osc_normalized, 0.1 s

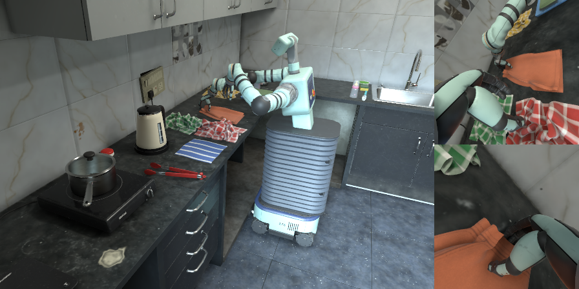R 646 53 834, -7 0 -100, 100 -3 -7, 44, tips 13 11 105, 18 68 106, 3 68 105. L 400 280 1022, -1 0 -100, -71 70 0, 43, tips 12 -11 105, 18 -67 106, 3 -67 105. Base. Camera -191 1936 1597, 33 -83 -45, -93 -38 2

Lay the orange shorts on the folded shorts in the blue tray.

[0.000, 0.001, -0.008, 0.000, 0.000, 0.000, -0.03, 0.000, 0.016, 0.000, 0.000, -0.016, -0.001, -0.003, -0.013, -0.001, 0.000, 0.000, 0.000, 0.000, 0.000, 0.000, -0.08, 0.000, 0.000, 0.000, 0.000, 0.000, 0.000, 0.000, 0.000, 0.000, 0.000, 0.000, 0.000]
